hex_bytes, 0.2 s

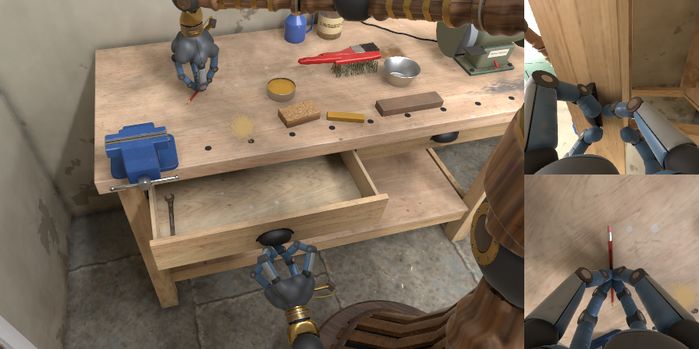R -174 770 1038, 1 100 6, 37 5 -93, 3, tips 0 -10 179, 10 0 179, 0 12 179, -11 1 179. L 58 964 604, -25 -21 94, 58 75 32, 5, tips 0 -10 164, 34 0 132, 0 -34 132, -34 0 132. Camera 969, 1 75 66, 100 -2 0

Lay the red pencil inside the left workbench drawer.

805800794800800800FFF80081F7EE7DA8007E78007CE7E782C7FF7E28008007FF800800800F94800800800800800800800800800800800800
